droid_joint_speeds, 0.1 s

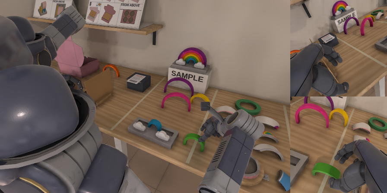R joints 44 49 -62 80 70 -68 -1, 552 -128 85, -19 38 -90, 89 45 0, 41, tips 15 18 124, 23 75 126, 6 74 125, -10 40 66, -21 39 60. L joints 51 100 124 131 -86 -115 -168, 201 340 152, 34 -30 -89, -94 -17 -30, 48, tips 15 -16 124, 24 -79 126, 7 -78 125, -10 -40 66, -21 -39 59. Torso joints 568. Base. Camera 101 -403 576, 46 70 -55, 83 -56 -1

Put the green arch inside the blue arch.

[-0.02, -0.15, -0.05, -0.02, -0.10, 0.11, -0.05, 0.76, 0.000, 0.034, 0.000, -0.003, -0.051, 0.000, 0.000, -0.046, 0.000, 0.000, 0.000, 0.000, 0.000, 0.000, 0.000, 0.00, 0.00, 0.00, 0.00, 0.00, 0.00, 0.00, 0.50, 0.000, 0.000, 0.000, 0.000, 0.000, 0.000, 0.000, 0.000, 0.000, 0.000, 0.000, 0.000, 0.000, 0.000, 0.000, 0.000, 0.000, 0.000, 0.00]
